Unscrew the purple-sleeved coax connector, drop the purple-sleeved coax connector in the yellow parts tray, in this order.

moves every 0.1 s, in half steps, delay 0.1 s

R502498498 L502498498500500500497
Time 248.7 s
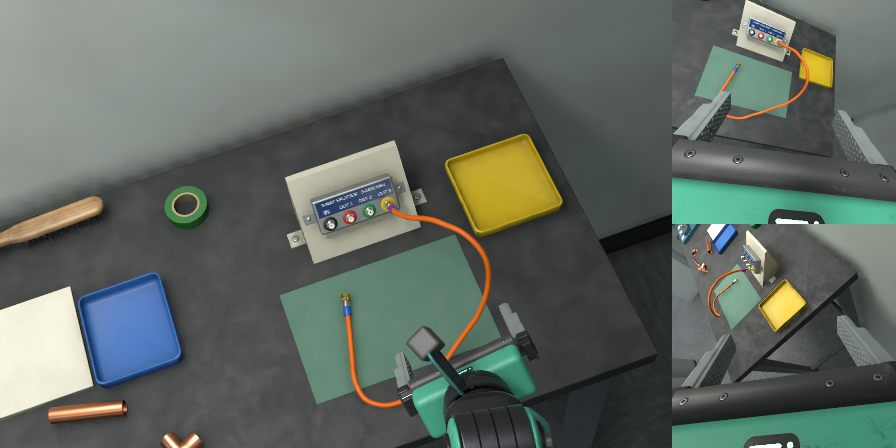C560 R572780482422561485512538592110e697790487 L498773370487562577592479533110e517796255

L502500504498502502500
L502506516494502506492
L503514536486506510500
L505520558478510515491
L504524572474512519500
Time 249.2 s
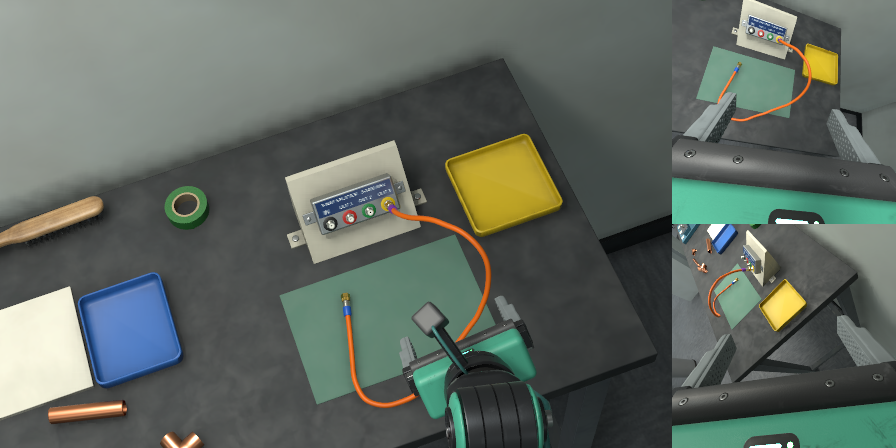C560 R572780482422561485512538592110e697790487 L498775375486567573594486531090e514795260

L504526576472512521492
L504526576469512523500
L504526576469512523491
L504526578470512521500
L504524578470512521491
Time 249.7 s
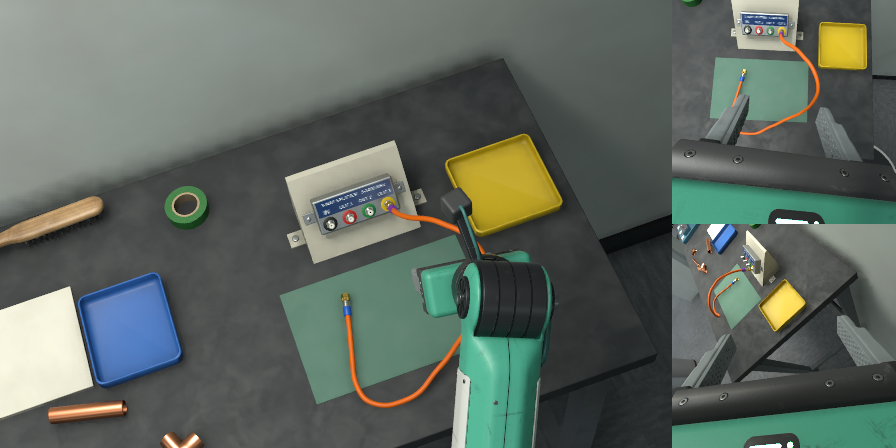C560 R572780482422561485512538592110e697790487 L499783396479581555597512520073e504790286

L504524578469512523500
L504524576469512523491
L502524576472514521500
L500524576472514521491
L498528574469512523500
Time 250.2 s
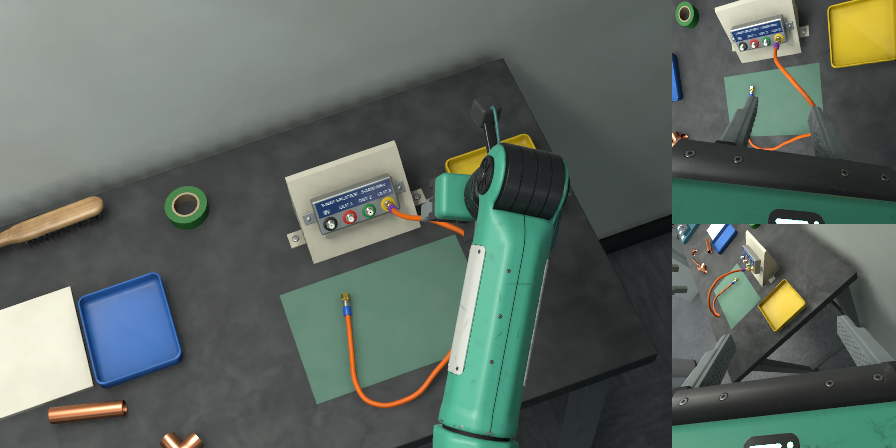C560 R572780482422561485512538592110e697790487 L499790418467588534594534502046e500780313

L496530574469512523492e512450594
L490536570472514521500e514446586
L483542564472514521496
L473552545472512521500
L463558523474512519500
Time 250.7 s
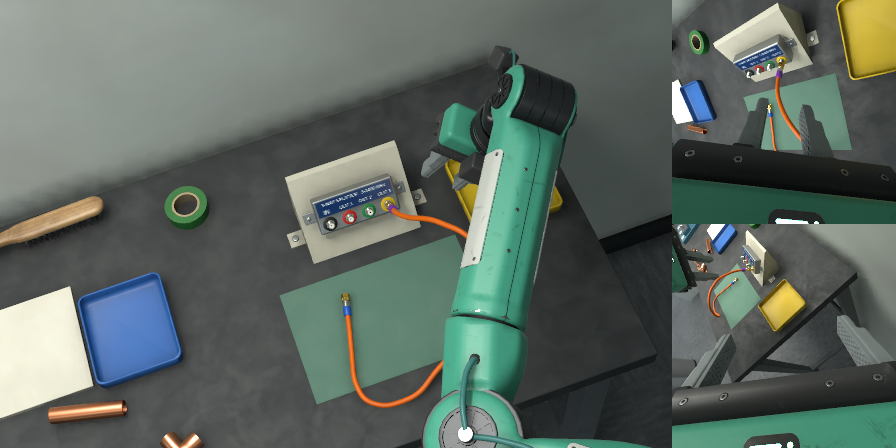C560 R572780482422561485512538592110e697790487 L495801438450586511583551477034e505767340

L462556507482508514500
L470544499492504506500
L484526498
hold
L500500498
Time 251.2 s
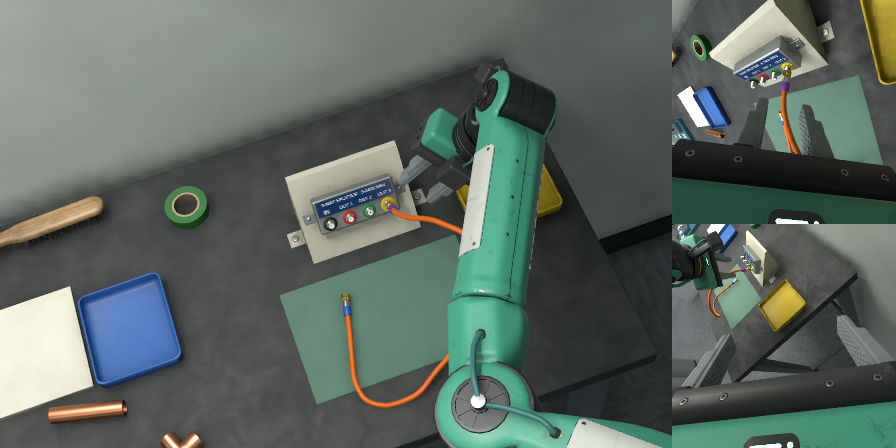C560 R572780482422561485512538592110e697790487 L489811439445583506579554470034e507769343

hold
hold
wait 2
L502496494
hold
hold
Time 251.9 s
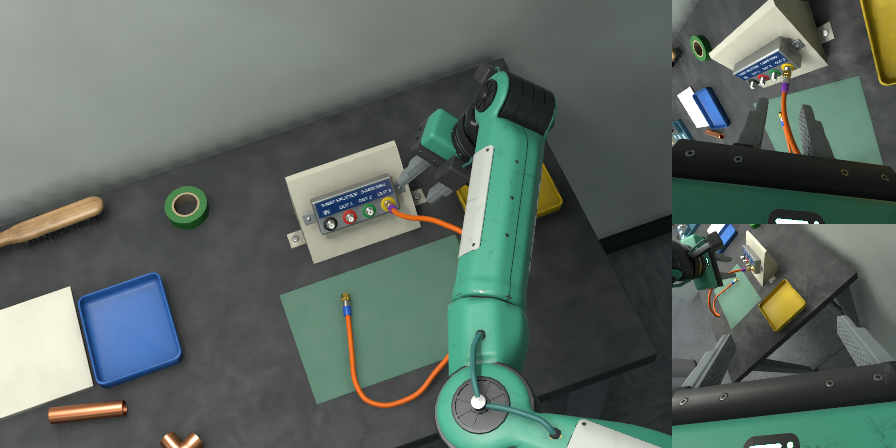C560 R572780482422561485512538592110e697790487 L489811439445583506579554470034e506769343

hold
L496512500500506506497
L492528504498512510500
L484544510496516514497
L476550513496516514494
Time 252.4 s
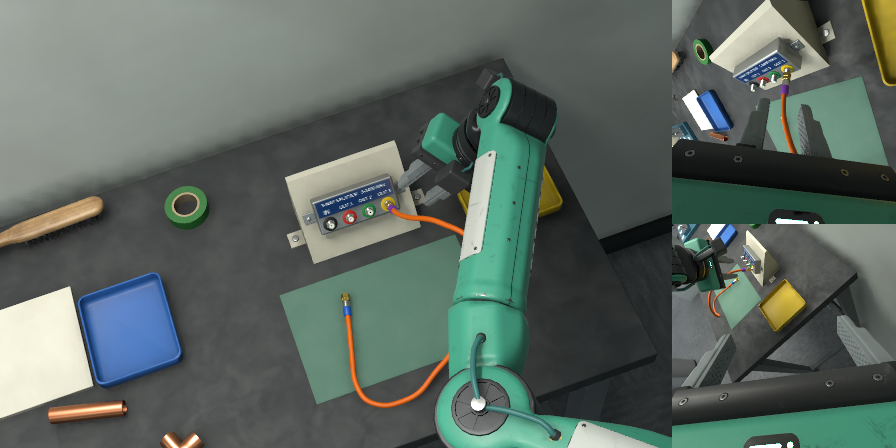C560 R572780482422561485512538592110e697790487 L488814440442581507575556466031e507770343

L472550511498514512500
L472544509500510508500
L476534503500506504500
L482524502500502502497
L488514500
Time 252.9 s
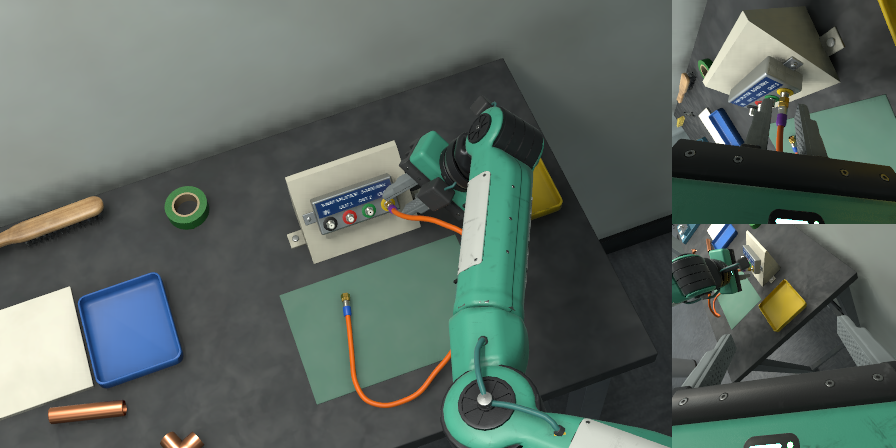C560 R572780482422561485512538592110e697790487 L481826443437576512566562457025e508774344

L492508500
L496502498
hold
hold
L500498496500500500478
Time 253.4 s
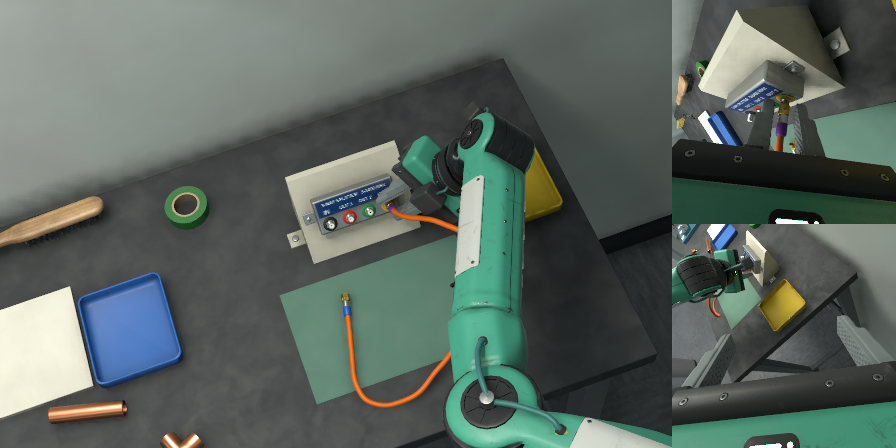C560 R572780482422561485512538592110e697790487 L479829443436576512566562457022e509775344

hold
hold
hold
L502498498502496496500
L502498498504490490500
L502498496506480482500
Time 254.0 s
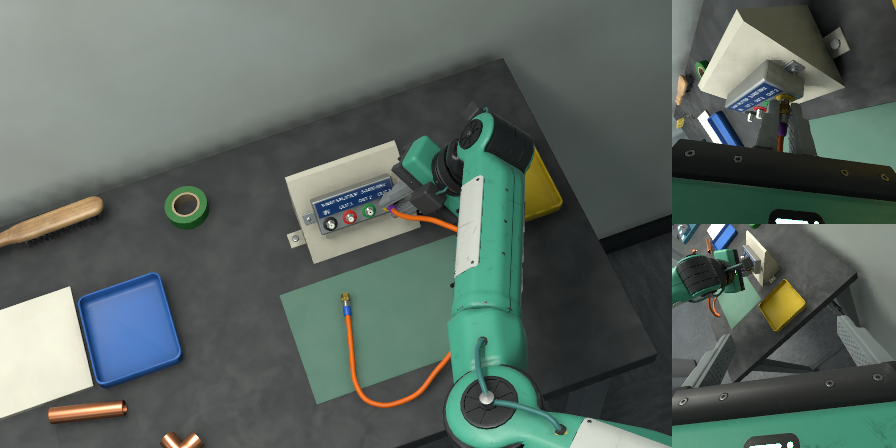C560 R572780482422561485512538592110e697790487 L479829443437577511567561458010e509775344

L502498496511470470500
L502500496513460462500
L502500496513456460500
L502500496515456458500
L504500496515456458500
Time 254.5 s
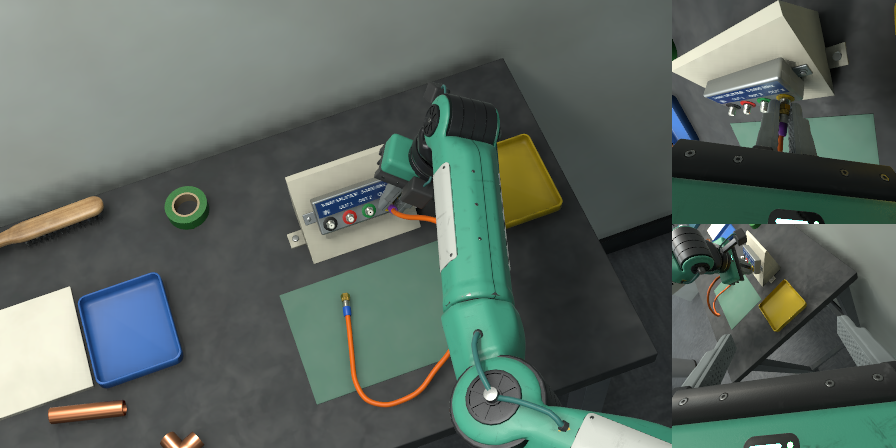C560 R572780482422561485512538592110e697790487 L479829443458591504589542485010e511776348

L504500496513456458500
L504500496513458460500
L504500496511464466500
L504500496507476476500
L504500496504486488500
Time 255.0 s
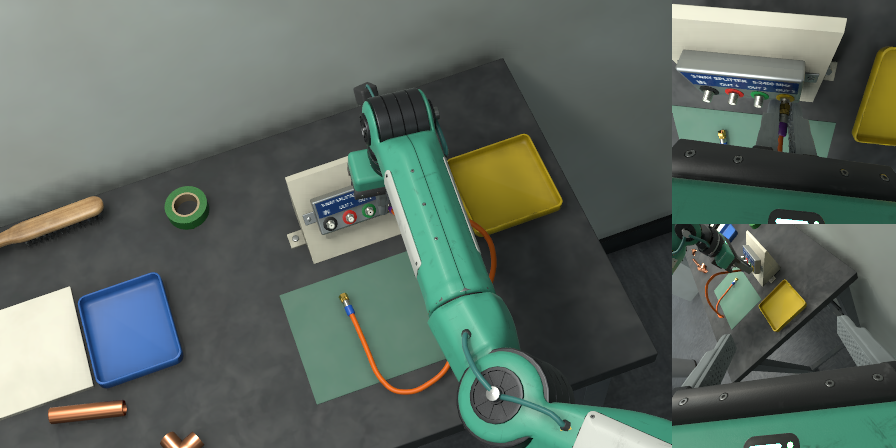C560 R572780482422561485512538592110e697790487 L479829443492600506597506524010e514777351

hold
hold
L502498496500500500500
hold
hold
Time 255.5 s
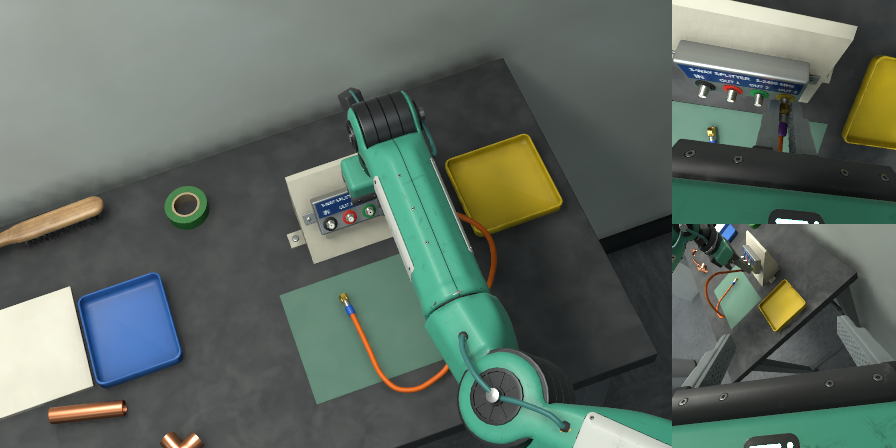C560 R572780482422561485512538592110e697791487 L479829443497600508595500531010e514777351

hold
L502498496500500500500
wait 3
L502498496500500502515
L502498496500500502509
hold
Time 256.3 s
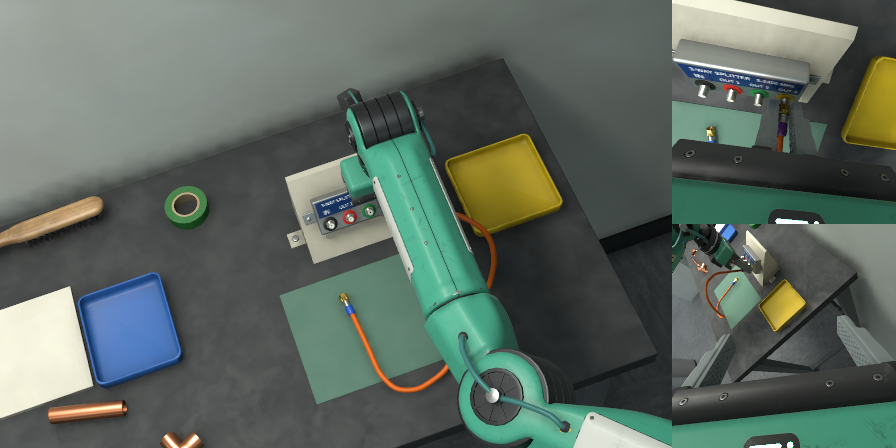C560 R572780482422561485512538592110e697790487 L479829443498600508595500531023e514777351

hold
hold
L500498498496510508500
L500498498492524520500
L502498498487544540500
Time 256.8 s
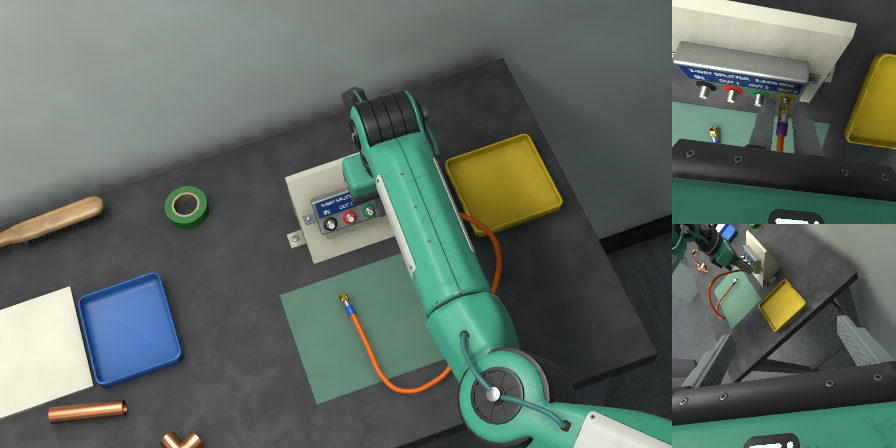C560 R572780482422561485512538592110e697790487 L479829443494600506596504526019e514777351

L498498496481564562500
L498496496476576573500
L498496498476580575500
L498496498476580575500
L498498498476578575500
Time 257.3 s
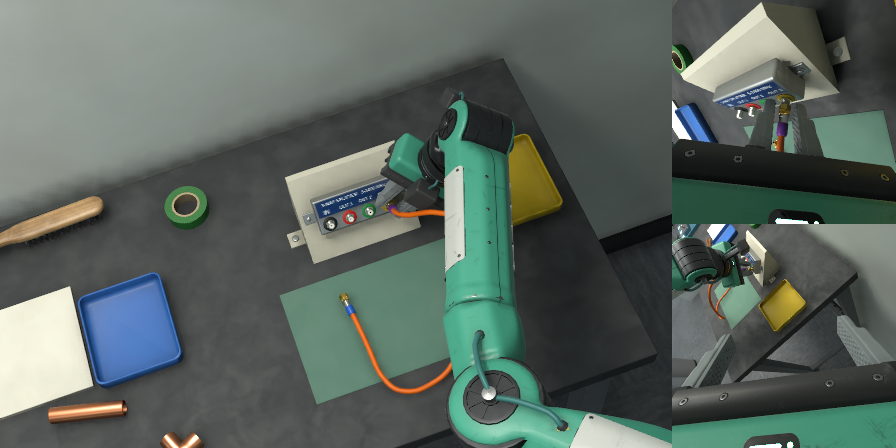C560 R572780482422561485512538592110e697790487 L479829443442581509574557464019e510774346

L500496500481566564500
L502496500485550546500e484456490
L500496498491528528500e492452506
L502498498496512512480
hold
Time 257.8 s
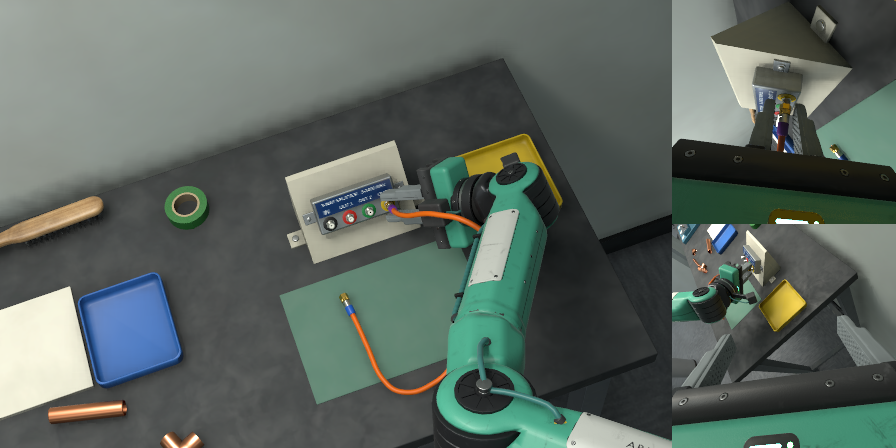C560 R572780482422561485512538592110e697790487 L478829444421552532519571432019e505765341

hold
hold
hold
L500498496502492492500e502492506
L500498496506484484500e506486518
L500498496511466468500
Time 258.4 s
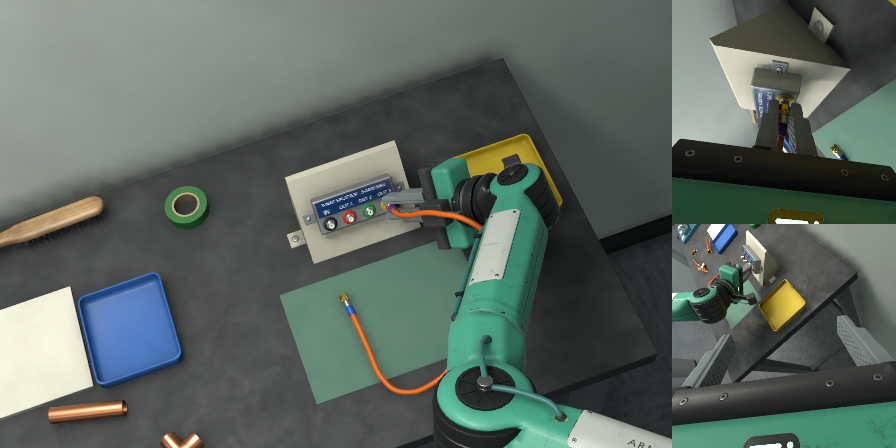C560 R572780482422561485512538592110e697790487 L478829444421553531522571433011e505764342

L500498496517448450500
L500498496521434438500
L502498496524428435500
L502500496524426433500
L502498496524426433500
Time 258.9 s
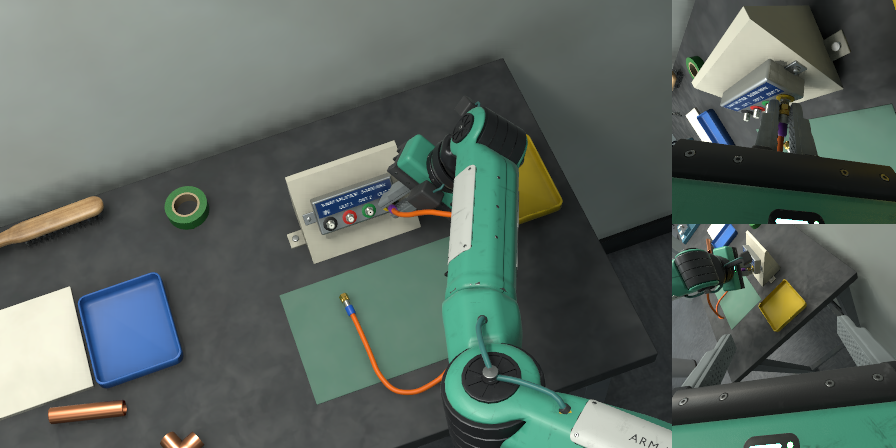C560 R572780482422561485512538592110e697790487 L479829443445583507577555467011e508767347

L502500496524426433500
L504498496524426433500
L504498496522428432500
L504498498522432434500
L504498498517444448500
